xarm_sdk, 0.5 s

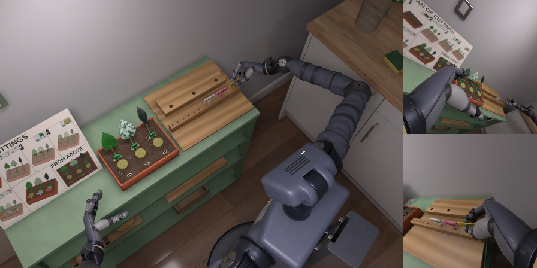R 553 -434 100, 21 75 -63, 96 -27 0, 0, tips 15 39 124, 24 52 125, 6 53 125, -10 40 58, -21 40 53. L 516 302 254, 1 -98 -19, -100 -2 6, 96, tips 15 12 123, 21 -106 124, 4 -106 125, -13 -107 122, -28 -104 102. Base. Camera 56 451 1480, 29 -38 -88, -78 -63 2
right.set_servo_cartesian([553.4, -434.0, 99.6, 179.7, -51.3, 74.5])
right.set_gripper_position(0)
right.move_thumb(14.9, 39.0, 123.8)
right.move_index(23.6, 52.2, 125.4)
right.move_middle(6.4, 52.8, 124.7)
right.move_ring(-9.6, 40.1, 58.2)
right.move_little(-21.3, 39.9, 52.7)
left.set_servo_cartesian([516.3, 302.4, 254.4, 163.4, -78.8, -72.6])
left.set_gripper_position(850)
left.move_thumb(15.0, 12.0, 123.1)
left.move_index(21.1, -105.7, 124.2)
left.move_middle(4.0, -106.2, 125.3)
left.move_ring(-12.6, -106.9, 121.5)
left.move_little(-28.1, -104.4, 102.2)
base.move(0.0, 0.0, 0.0)

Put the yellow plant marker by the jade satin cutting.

right.set_servo_cartesian([542.3, -371.8, 136.6, 179.7, -51.3, 74.6])
right.set_gripper_position(2)
right.move_thumb(16.1, 51.0, 119.8)
right.move_index(22.2, 46.3, 122.7)
right.move_middle(5.6, 47.6, 122.0)
right.move_ring(-9.7, 41.0, 56.9)
right.move_little(-21.5, 41.5, 51.0)
left.set_servo_cartesian([516.0, 302.7, 254.4, 163.5, -78.8, -72.7])
